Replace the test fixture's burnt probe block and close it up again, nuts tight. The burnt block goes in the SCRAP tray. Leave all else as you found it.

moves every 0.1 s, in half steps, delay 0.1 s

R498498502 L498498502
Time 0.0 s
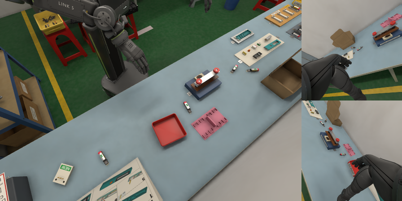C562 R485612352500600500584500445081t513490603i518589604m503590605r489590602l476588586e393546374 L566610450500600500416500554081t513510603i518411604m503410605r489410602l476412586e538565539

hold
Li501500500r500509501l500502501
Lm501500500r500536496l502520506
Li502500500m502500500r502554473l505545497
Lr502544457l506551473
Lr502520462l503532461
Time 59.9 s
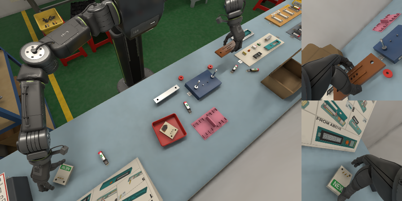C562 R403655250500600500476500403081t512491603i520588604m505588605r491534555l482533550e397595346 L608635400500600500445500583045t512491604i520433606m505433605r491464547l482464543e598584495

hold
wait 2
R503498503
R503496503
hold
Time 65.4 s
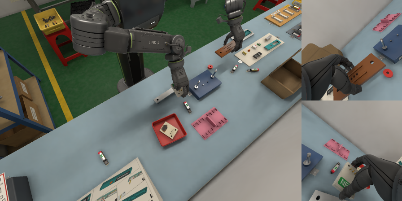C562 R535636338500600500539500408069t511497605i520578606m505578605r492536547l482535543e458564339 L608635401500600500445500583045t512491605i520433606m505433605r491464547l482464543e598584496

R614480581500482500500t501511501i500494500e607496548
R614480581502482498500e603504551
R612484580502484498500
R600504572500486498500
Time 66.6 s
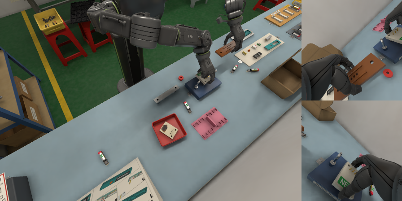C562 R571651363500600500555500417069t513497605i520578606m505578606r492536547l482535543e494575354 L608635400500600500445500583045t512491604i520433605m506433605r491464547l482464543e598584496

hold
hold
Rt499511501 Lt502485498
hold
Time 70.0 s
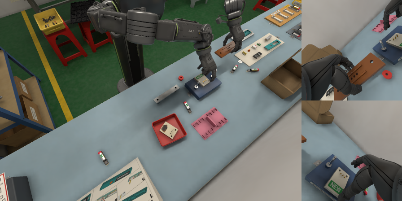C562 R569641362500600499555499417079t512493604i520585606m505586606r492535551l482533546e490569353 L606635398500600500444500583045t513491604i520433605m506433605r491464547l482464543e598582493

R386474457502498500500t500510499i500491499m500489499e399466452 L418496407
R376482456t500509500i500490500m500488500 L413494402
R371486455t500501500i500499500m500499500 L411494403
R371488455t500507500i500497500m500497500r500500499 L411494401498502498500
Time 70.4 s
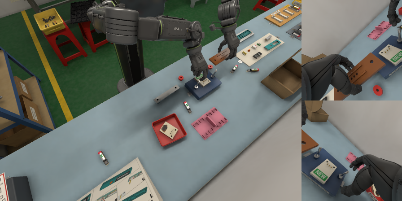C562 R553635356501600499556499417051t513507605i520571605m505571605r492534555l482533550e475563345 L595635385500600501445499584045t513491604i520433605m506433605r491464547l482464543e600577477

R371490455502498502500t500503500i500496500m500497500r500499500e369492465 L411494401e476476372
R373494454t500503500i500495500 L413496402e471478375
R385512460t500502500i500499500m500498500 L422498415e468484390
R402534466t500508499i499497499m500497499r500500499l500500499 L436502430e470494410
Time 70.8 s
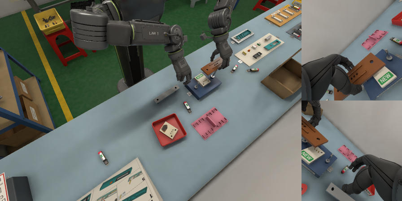C562 R533633348501600500556499417043t513511605i520566606m505567605r492533555l482533550e454562339 L581634368501600500446500584045t513491604i520433605m506433605r491464547l482464543e597573456

R432566478t500501500i500499500m500499500r500501500l500499500 L458516456e480508439
R461590490 L478528476e489514461
R483592498i500501500l500500501 L492526492
R494578501t500499500
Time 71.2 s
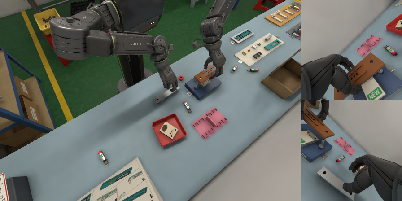C562 R520642343501600501557500418038t513514605i520565605m505565605r492534555l482532550e442567336 L572636359501600500446500584045t513491604i520433605m506433605r491464547l482464543e593573445

R497550503 L498506502
Lt499485499
hold
hold
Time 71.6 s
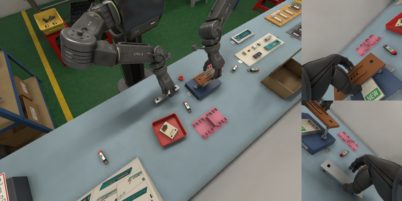C562 R520652343500600501557500418040t513513605i520566605m505565605r492534556l482533550e444573334 L572639359501600500446501584045t513491604i520433605m506433605r491464547l482464543e593574444

hold
hold
hold
Lt502485499
R500498502 L501498504
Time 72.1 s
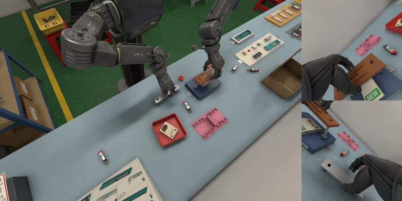C562 R519652343500600501557500418040t513513605i520566605m505565605r492534556l482533550e445573334 L572639359501600500446501584045t511491605i520433605m506433605r491464547l482464543e593574444

hold
hold
R500500502
hold
hold
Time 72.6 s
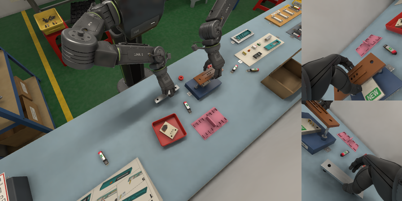C562 R520652343500600501557500418040t513513605i520566605m505565605r492534556l482533550e445573334 L573639359501600500446501584045t512491605i520433605m506433605r491464547l482464543e593574444

hold
R498498502
L498500502500498502500
L498502502
L498506502
L500512502
L500516502
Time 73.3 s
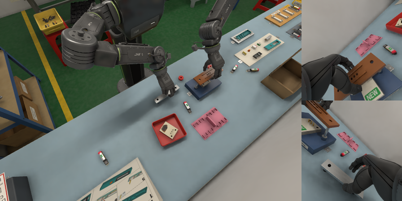C562 R520652343500600501557500418040t513513605i520566605m505565605r492534556l482533550e445573334 L573639359500600500445500584045t512491605i520433605m506433605r491464547l482464543e593574444

hold
hold
L498502502
hold
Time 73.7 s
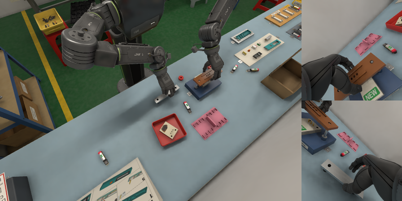C562 R520652343500600501557500418040t513513605i520566605m505565605r492534556l482533550e445573334 L573641359500600500445500584045t512491605i520433605m506433605r491464547l482464543e594575444

hold
hold
L498502500
L498508500502500502500
L498514500
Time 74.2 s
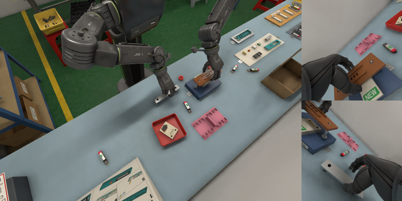C562 R520652343500600501557500418040t513513605i520566605m505565605r492534556l482533550e445573334 L573642359500600500445500584045t512491605i520433605m506433605r491464547l482464543e594576444

L498518502
L498514502
hold
hold
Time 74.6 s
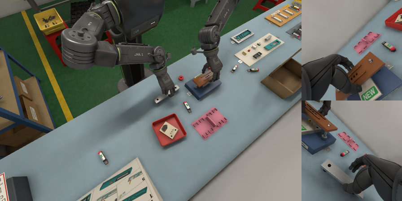C562 R520652343500600501557500418040t513513605i520566605m505565605r492534556l482533550e445573334 L573644359499600501445499584045t512491605i520433605m506433605r491464547l482464543e594577443

hold
hold
L498490502
L498480502
L498480502
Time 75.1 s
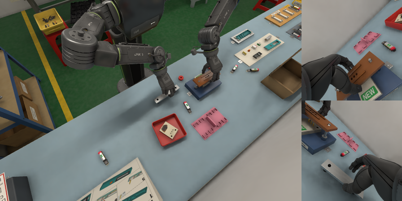C562 R520652343500600501557500418040t513513605i520566605m505565605r492534556l482533550e445573334 L573645359499600501445499584045t512491605i520433605m506433605r491464547l482464543e594577443

hold
hold
hold
hold
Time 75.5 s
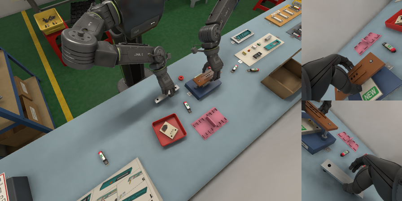C562 R520652343500600501557500418040t513513605i520566605m505565605r492534556l482533550e445573334 L573643359499600501445499584045t513491605i520433605m506433605r491464547l482464543e594576443

L498506500500500498500
L498514500
L498514502
hold
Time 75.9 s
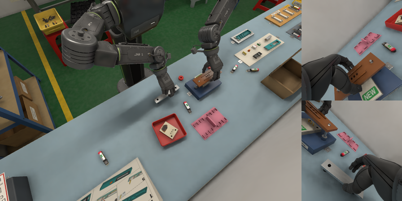C562 R520652343500600501557500418040t513513605i520566605m505565605r492534556l482533550e445573334 L572643359500600501445499584045t513491605i520433605m506433605r491464547l482464543e594577443

hold
hold
hold
L498490502
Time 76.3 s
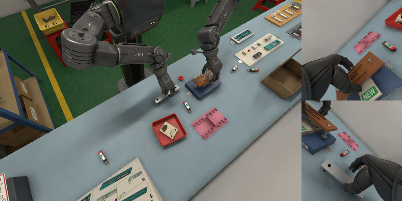C562 R520652343500600501557500418040t513513605i520566605m505565605r492534556l482533550e445573334 L573645359500600501445499584045t513491605i520433605m506433605r491464547l482464543e594577443

L498482502
L498482502
Le495490497
hold
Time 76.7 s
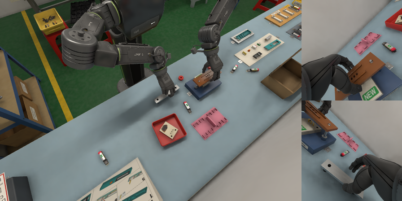C562 R520652343500600501557500418040t513513605i520566605m505565605r492534556l482533550e445573334 L573643359500600501445499584045t513491605i520433605m506433605r491464547l482464543e594577443

hold
hold
hold
L498500502
L498504502500498500500
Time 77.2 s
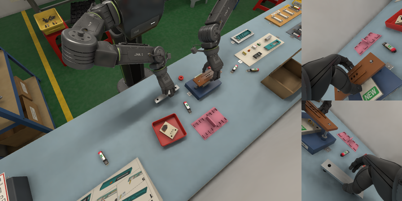C562 R520652343500600501557500418040t513513605i520566605m505565605r492534556l482533550e445573334 L573642359500600501445499584045t513491605i520433605m506433605r491464547l482464543e593575443

L498510502
L498514502
hold
L500508502
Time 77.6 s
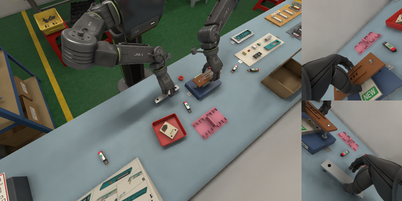C562 R520652343500600500557500418040t513513605i520566605m505565605r492534556l482533550e445573334 L572644359500600501444499583045t512491605i520433605m506433605r491464547l482464543e593576443

hold
hold
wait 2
L498500502
L498496502
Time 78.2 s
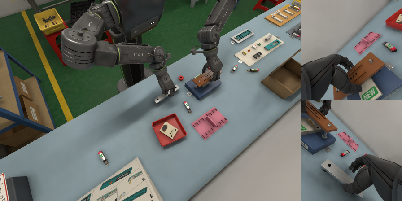C562 R520652343500600501557500418040t513513605i520566605m505565605r492534556l482533550e445573334 L573644359500600501444499583045t512491605i520433605m506433605r491464547l482464543e593577442

Lt502485498i499506500
hold
hold
hold
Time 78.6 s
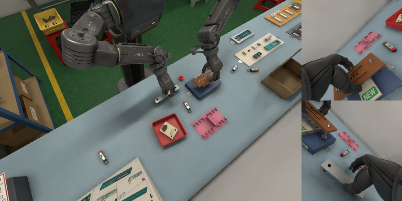C562 R520652343500600501557500418040t513513605i520566605m505565605r492534556l482533550e445573334 L573644359500600501444499583045t513491605i520433606m506433605r491464547l482464543e593576442

L498502502
L500508502
L500508502498500500500
hold
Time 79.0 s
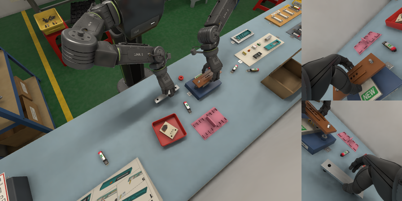C562 R520652343500600501557500418040t513513605i520566605m505565605r492534556l482533550e445573334 L573645359500600501445499583045t513491605i520433606m506433605r491464547l482464543e593577442

hold
hold
L498490502
L498480502
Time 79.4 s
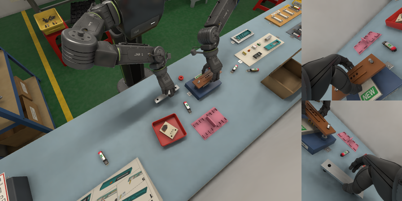C562 R520652343500600501557500418040t513513605i520566605m505565605r492534556l482533550e445573334 L573645359500600500445499583045t513491605i520433606m506433605r491464547l482464543e594577443

L498480502
hold
hold
hold
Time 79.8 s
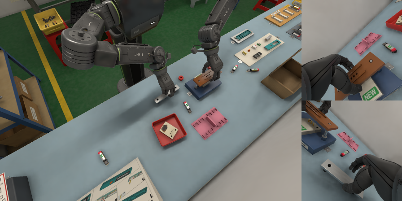C562 R520652343500600501557500418040t513513605i520566605m505565605r492534556l482533550e445573334 L573643359500600500445499583045t513491605i520433606m506433605r491464547l482464543e594576443

hold
L498498502500500498500
Lt500486498
L498502502502500498500
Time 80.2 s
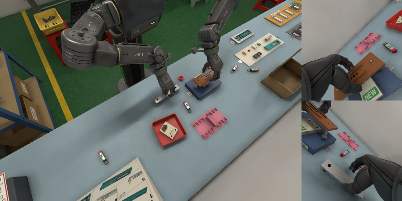C562 R520652343500600501557500418040t513513605i520566605m505565605r492534556l482533550e445573334 L573643359500600500445500583045t513491605i520433606m506433605r491464547l482464543e594576443

L498506502
L498512502
L498514502
hold
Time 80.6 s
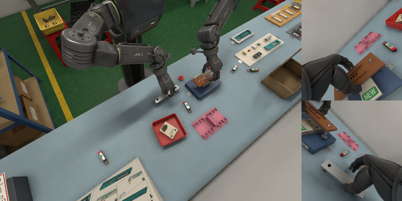C562 R520652343500600501557500418040t513513605i520566605m505565605r492534556l482533550e445573334 L573644359501600501445500583045t512491604i520433606m506433605r491464547l482464543e593576443

L498506502
hold
hold
hold
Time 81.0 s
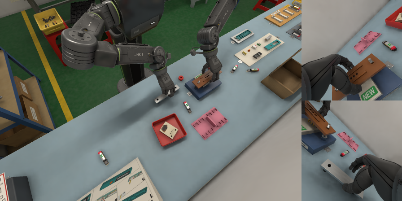C562 R520652343500600501557500418040t513513605i520566605m505565605r492534556l482533550e445573334 L573645359501600501445500583045t512491604i520433606m506433605r491464547l482464543e594577442

L501496504495500505500
L501492504492500510500
L501492504492502510500
hold
L500498502
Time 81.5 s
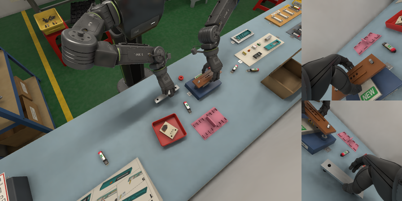C562 R520652343500600501557500418040t513513605i520566605m505565605r492534556l482533550e445573334 L573644359497600498445500583045t513491604i520433606m506433605r491464547l482464543e595578444

hold
hold
hold
L499500504500498500500
hold
